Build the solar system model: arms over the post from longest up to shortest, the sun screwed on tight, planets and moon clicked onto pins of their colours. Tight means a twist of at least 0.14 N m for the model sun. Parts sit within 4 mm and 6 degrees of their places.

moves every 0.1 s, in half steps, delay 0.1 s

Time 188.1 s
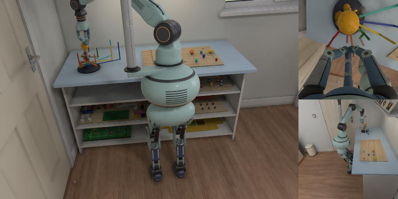C533 R389633646500600500600500498000t500493647i507504647m494504647e462538610

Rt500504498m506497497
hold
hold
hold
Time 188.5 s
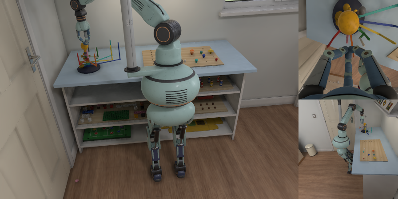C533 R389633646500600500600500498000t500493647i507504647m494504647e462538610

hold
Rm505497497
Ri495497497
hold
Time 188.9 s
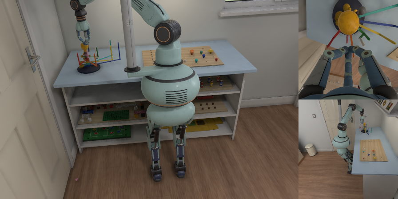C533 R389633646500600500600500498000t500493647i507504647m494504647e462538610

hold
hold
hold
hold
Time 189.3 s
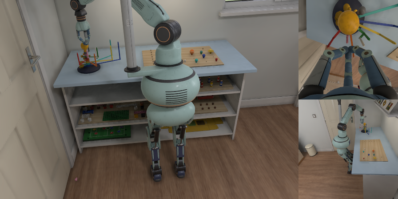C533 R389633646500600500600500498000t500493647i507504647m494504647e462538610

R504492501500498500500t500502498i497498497m503498497
R512486501500494500500t500494499i504502499m496502499
R530488502500484500500t500486500i512507500m488507500
R549494504500472500500t500484500i514508500m485508500
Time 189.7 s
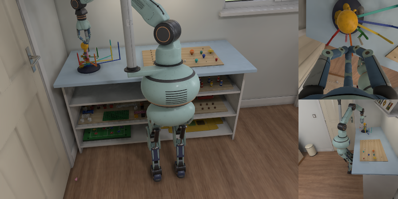C533 R392631646500600500600500504008t500487646i510505646m490506646e464535610

R570496506500454500500
R583496508500438500500t500495500
R589496510500426500500t500499500i502502500m498501500
R586496508500422500500
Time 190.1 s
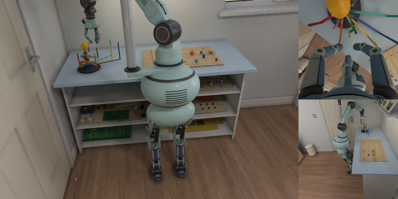C533 R407631648500600500592500539032t500476647i521511646m479512646e472528610

R581496507501420498500
R581496507501420498500
R586496508500420500500
R587494509498422499500
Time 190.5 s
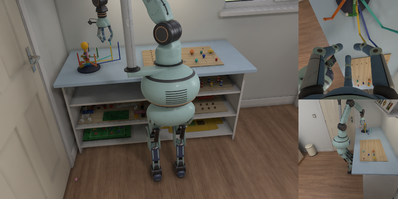C533 R425630650499600500554500584033t500476647i521512646m479512646e484520608

R586494508500430497500
R577496506501442498500
R560498506501460498500
R541500505498476499500
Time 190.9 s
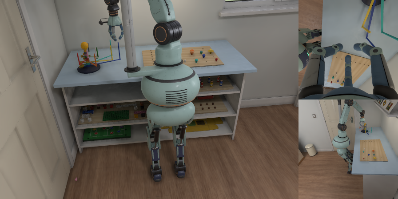C533 R444629651499600501506499600033t500476646i521512646m479512646e497514605

R520500502498490499500
hold
hold
hold
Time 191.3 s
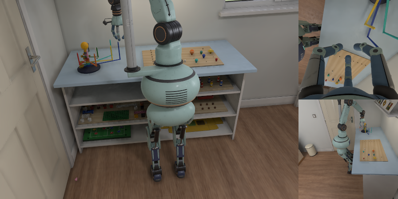C533 R446629652500600500502500600033t500476646i521512646m479512646e498513605

R493502485500498500500
R486506465499494502500
R476512438496490502500
R467516417492486504500
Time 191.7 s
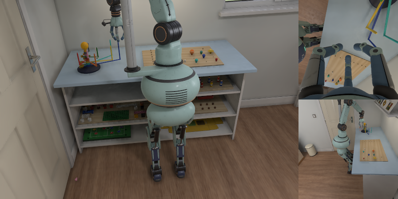C533 R444630647499600499498501600033t500476646i521512646m479512646e498513604

R460518402490478507500
R459520393489474509500
R457522389489470512500
R455524386488468513500
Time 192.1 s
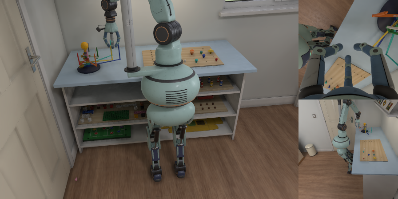C533 R434634621494599491478508597032t500476646i521512646m479512646e495512598

R453522387488470513500
R455522388488472513500
R459520396489476512500
R464518410491482509500
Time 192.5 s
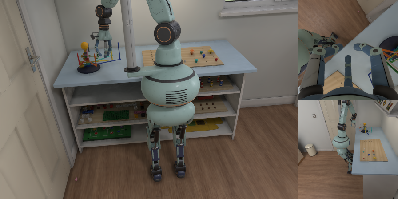C533 R426639600489598483460512591032t500476646i521512646m479512646e490513595

R473514431494488505500
R481508454496494505500
R491504479
hold
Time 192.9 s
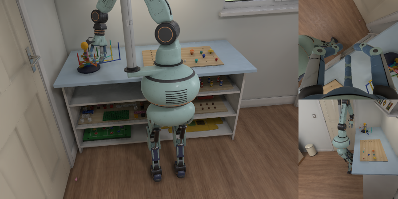C533 R420641586487597479452512587032t500476646i521512646m479512646e485514592

R500500500
hold
R502498501
R513494509
R529490521500502500500
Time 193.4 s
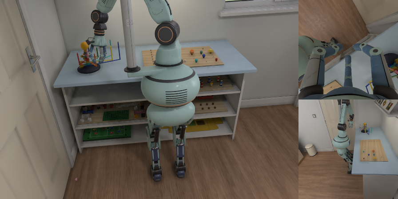C533 R420641586486597479453513587032t500476646i521512646m479512646e485514591

R551486542500504497500
R571484562500508497500
R582488577501512496500
R587494588502514494500
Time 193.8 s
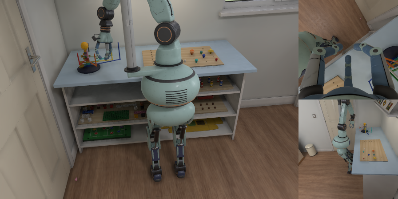C533 R431638595486597479455513589032t500476646i521512646m479512646e494511593

R585502594502516494500
R583508597503518492500
R580514600503518492500
R579518599503518492500
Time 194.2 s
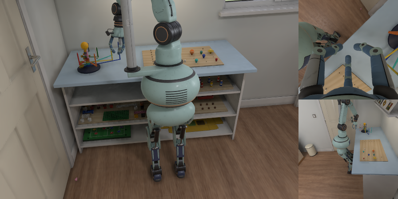C533 R449638615487597481467514593032t500476646i521512646m479512646e503509597

R583520600503520492500
R585518594504522491500
R590520590504522491500
R592520584504522491500
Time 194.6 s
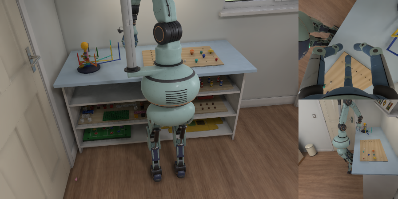C533 R467642636489598484482514597032t500476646i521512646m479512646e506511604

R600520580504524491500
R603520572503522492500
R609520567505522494500
R611520561506524492500
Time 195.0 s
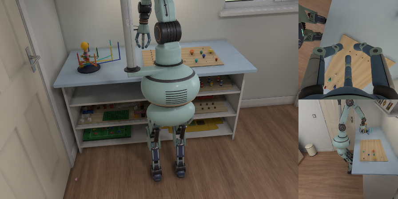C533 R488646653491599486499513599032t500476646i521512646m479512646e511514612

R614520553504524491500
R618520551503522492500
R615520549505522494500
R618520551505522494500
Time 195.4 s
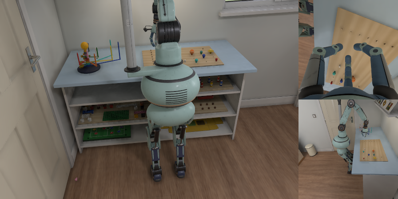C533 R516650666493599491519510598032t500476646i521512646m479512646e522518622

R618520548505522494500
R618520548505522494500
R620520550505520494500
R617520550505520494500
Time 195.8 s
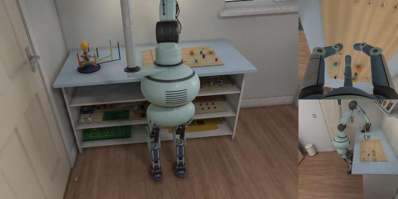C533 R538654676495600494533507594032t500476646i521512646m479512646e529522627

R618520551504520495500
R617520550504518495500
R616520547504516495500
R616520547504514495500
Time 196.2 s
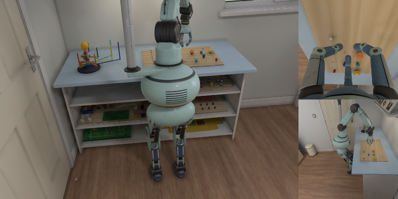C533 R564658686497600497546504589032t500476646i521512646m479512646e542531635

R614518548504514495500
R606518545502512497500
R586518535502510497500
R564516527
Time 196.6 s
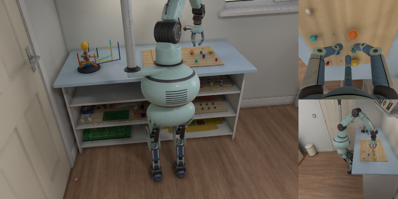C533 R588662696499600498555502583032t500476646i521512646m479512646e554542641

R537518517504502498500
R517522507
R505514504
hold
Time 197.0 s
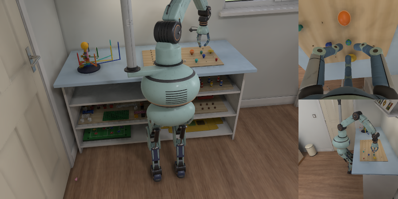C533 R598666700499600500557500582032t500476646i521512646m479512646e560549643

hold
hold
R500516500
R502532501
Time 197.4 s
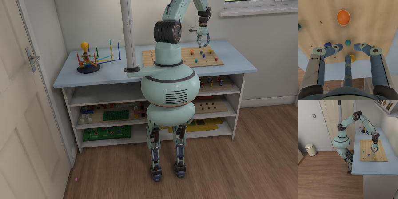C533 R598667700500600500557500582032t500476646i521512646m479512646e560550643

R502544501
R500548500
R500542500
R500530500
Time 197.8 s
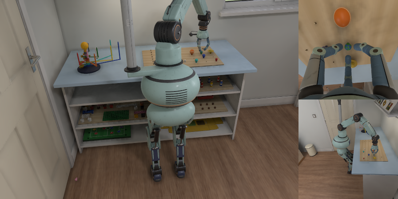C533 R598677700500600500557500582032t500476646i521512646m479512646e562556646

hold
R500504500
hold
Rt500505500i496498500m504498500
hold
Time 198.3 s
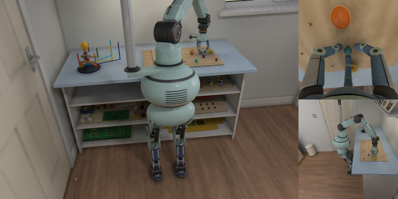C533 R598679701500600500557500582032t500476646i521512646m479512646e562558647

Rt500505500i496498500m504498500
Rt500505500i496497500m504498500
Rt500505500i496497500m504498500
Rt500505500i496497500m504498500
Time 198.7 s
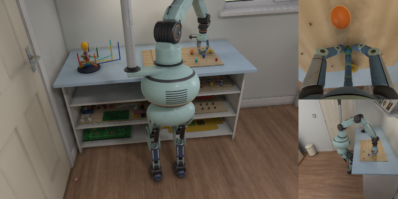C533 R598679701500600500557500582020t500483647i516509646m484509646e562557647

Rt500499500i496498500m500499500
Rt500504498i495497498m505497498
Rt500513493i485492491m515491491
Rt500520490i478488485m524487485
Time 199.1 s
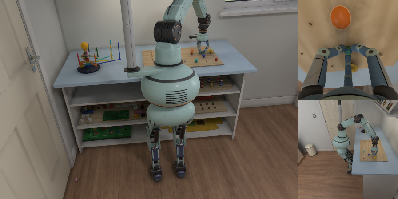C533 R598679701500600500557500582018t500483647i514508647m484509647e562557647

Rt500515493i483490489m519489489
hold
Rt500514493m518489489
hold
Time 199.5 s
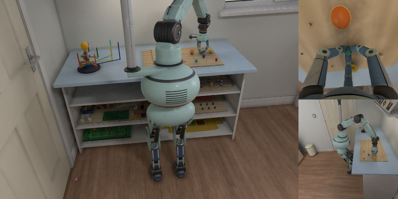C533 R598679701500600500557500582015t500485646i513507646m486508646e562558647

hold
R500486500
R500470500
R492454497
R481446496
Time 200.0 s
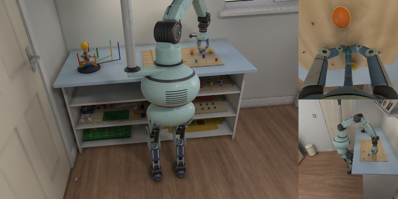C533 R598676701500600500557500582015t500485646i513507646m486508646e561555646

R453454490
R426466483498502499500
R406476479
R399480479499502502500
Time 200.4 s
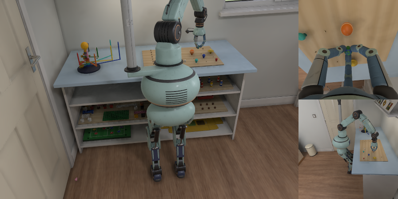C533 R588667698500600500558499582015t500485646i513507646m486508646e555545643

R398482478
R396482476t500516491i481489487m520487487
R396482476500502500500t500518490i478488485m522486485
R398482478
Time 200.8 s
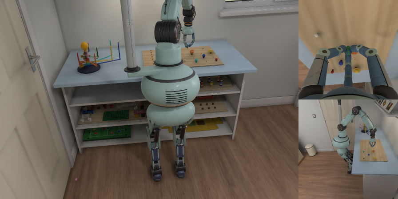C533 R566662693500600500558500581014t500485646i513507646m486508646e543535639

R398482478499502502500t500519489i478487484m523485483
R398482478t500520488i477486483m525485482
R398482478499502502500t500520489
R398482478m524485483
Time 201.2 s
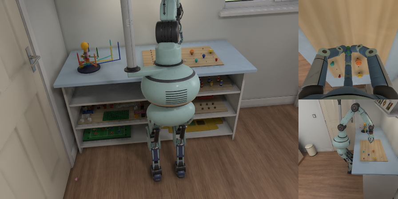C533 R543658688501600500560499580014t500486646i513507646m486508646e531528634

R396482476499502502500
R396482476
R398482478499502502500
R398482478
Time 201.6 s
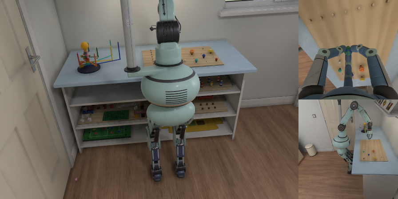C533 R521654683501600500561500579014t500486646i513507646m486508646e520523629

R396482476499502502500
R396480476
R398480478502502501500
R398482478
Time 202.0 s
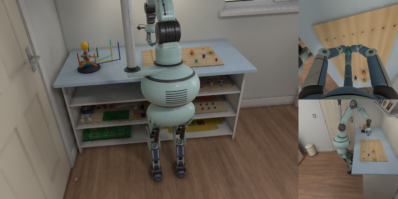C533 R498650678501600500562500579014t500486646i513507646m486508646e511521624

R395482478499502502500
R399482479499502502500
R399482479499502502500
R398482478499502502500
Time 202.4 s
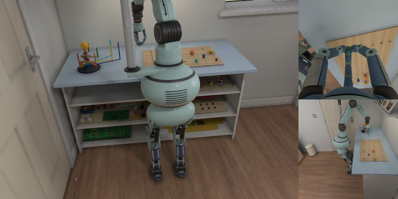C533 R476646673501600500563499578014t500486646i513507646m486508646e503520620

R398482478
R398482478499502502500
R396482476
R396482476502502501500
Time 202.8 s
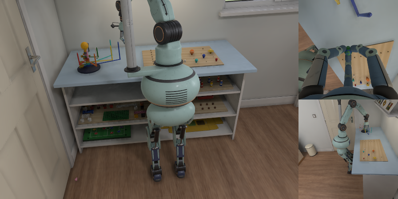C533 R453642668501600500564500577014t500486646i513507646m486508646e494521618

R398482478
R396482479499502502500
R398482478
R398482478
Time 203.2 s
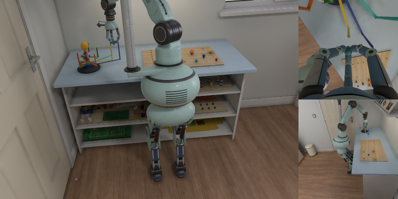C533 R430638663501600500565499576014t500486646i513507646m486508646e484525616

R402482478
R410484481
R432488485
R454492489
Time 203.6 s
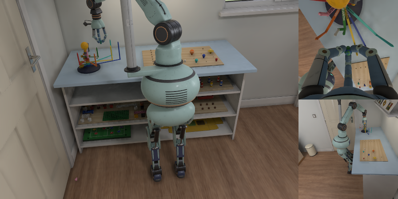C533 R407634658501600500565500576014t500486646i513507646m486508646e471533615

R476496495502502501500
hold
R500500500499500502500
hold
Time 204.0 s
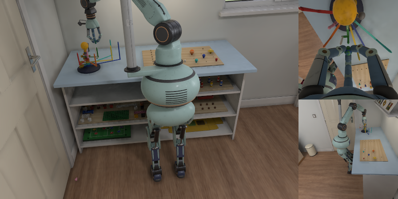C533 R403633657500600501566499575014t500486646i513507646m486508646e469534615

Rm524484483
R500502500
R502516501
R502528501
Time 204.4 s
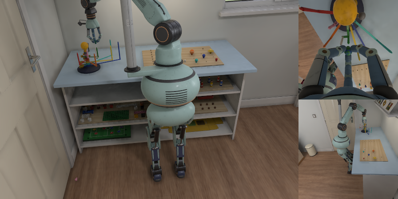C533 R403634657500600500566500575014t500486646i513507646m486508646e469534615

R502530501
R502526501
R500522500
R500518500502500501500
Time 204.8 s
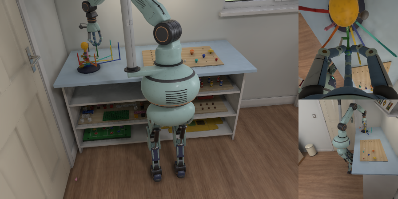C533 R403640657500600500566500575014t500486646i513507646m486508646e468536616

R506516499501500506500
R510514500502500511500
R508512499500500510500
R504514498501500506500
